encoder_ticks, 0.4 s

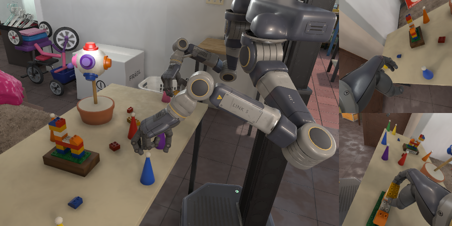R joints 90 31 -85 113 69 -93 -33, 336 -178 871, -22 16 -96, 57 82 0, 43, tips 15 15 124, 24 74 125, 7 74 125, -10 43 55, -22 42 51. L joints 105 62 -83 122 56 -75 20, 377 390 952, 0 0 -100, -99 -17 0, 56, tips 15 -11 124, 24 -82 125, 7 -82 125, -10 -40 66, -21 -39 60. Torso joints 574. Base. Camera 316 1010 1422, 3 -87 -49, -100 -6 5
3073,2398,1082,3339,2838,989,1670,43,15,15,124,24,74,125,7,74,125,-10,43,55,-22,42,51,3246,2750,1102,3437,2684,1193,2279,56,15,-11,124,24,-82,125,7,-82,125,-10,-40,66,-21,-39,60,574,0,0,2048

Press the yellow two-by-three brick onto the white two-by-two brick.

3074,2397,1081,3338,2838,990,1669,57,15,7,125,24,83,125,7,84,125,-10,42,57,-22,41,52,3246,2750,1102,3437,2684,1193,2279,56,15,-11,124,24,-82,125,7,-82,125,-10,-40,66,-21,-39,60,574,0,0,2048
